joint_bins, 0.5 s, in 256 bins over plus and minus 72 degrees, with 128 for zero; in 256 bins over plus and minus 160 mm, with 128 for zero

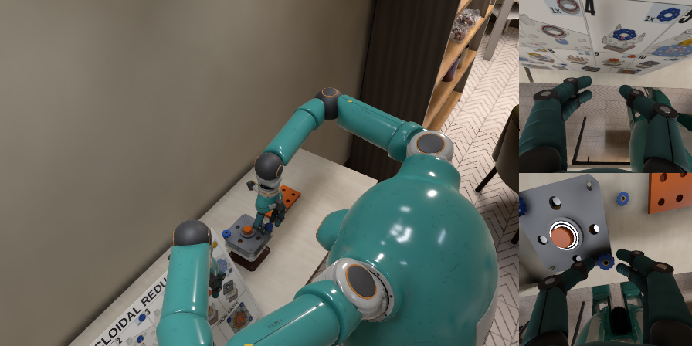R joints 95 37 -77 111 89 -85 -168, 365 -6 127, 0 0 -100, -14 -99 0, 30, tips 0 -24 146, 12 23 147, -12 23 147. L joints 125 102 -110 134 -74 79 -40, 313 322 218, -1 -1 -100, -1 -100 1, 39, tips 0 29 145, 12 -27 147, -12 -27 147. Torso joints 474. Base. Camera -83 642 1082, 43 -59 -69, -82 -58 -2

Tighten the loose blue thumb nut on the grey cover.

128 128 128 128 128 128 129 29 128 136 128 128 121 128 128 122 128 128 128 128 128 128 128 128 79 128 128 128 128 128 128 128 128 128 128 128 128 128
